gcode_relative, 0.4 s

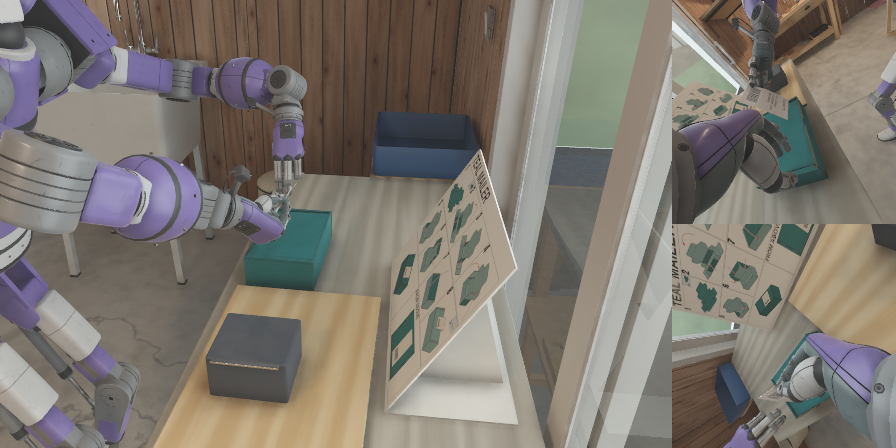R 499 79 182, 18 98 2, 53 -8 -84, 0, tips 14 44 124, 17 52 125, 6 45 63, -10 43 56. L 464 271 126, 1 1 -100, -19 98 1, 31, tips 15 -24 124, 24 -70 125, 7 -70 125, -10 -40 66. Base. Camera 700 -872 646, -9 88 -47, 99 11 1

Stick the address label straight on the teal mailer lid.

T1 G91 G1 X1.7 Y24.3 Z-16.4 A-0.7 B-0.2 C5.8 S0.0
T2 G91 G1 X-1.3 Y-7.1 Z-2.8 A0.1 B-0.1 C-2.3 S30.7
